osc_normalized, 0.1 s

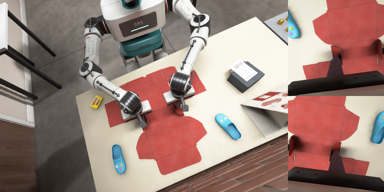R 600 -140 883, 0 -1 -100, 6 -100 1, 0. L 588 60 883, 0 0 -100, 6 -100 0, 0. Base. Camera 846 -60 1673, -42 -4 -91, 27 95 -17

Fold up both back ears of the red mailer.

[0.002, 0.004, -0.093, 0.000, 0.000, 0.000, 1.00, -0.002, -0.006, -0.092, 0.000, 0.000, 0.000, 1.00, 0.000, 0.000, 0.000]
